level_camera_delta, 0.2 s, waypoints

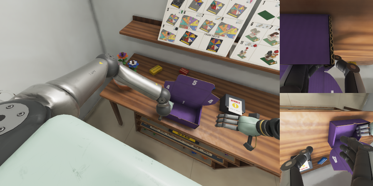R 433 565 208, -22 89 41, -90 -34 27, 69, tips 0 -44 145, 23 42 147, 0 42 147, -23 43 147. L 178 700 410, 26 78 58, -89 -5 46, 4, tips 0 12 143, 23 -11 146, 0 -9 145, -23 -8 144. Base. Camera 1501, 0 81 58, 100 0 0

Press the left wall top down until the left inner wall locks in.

R500500500500500500501t500500500m500500500 L500503502500500500497t500479490i500507497m500511495r500513493 B500500500
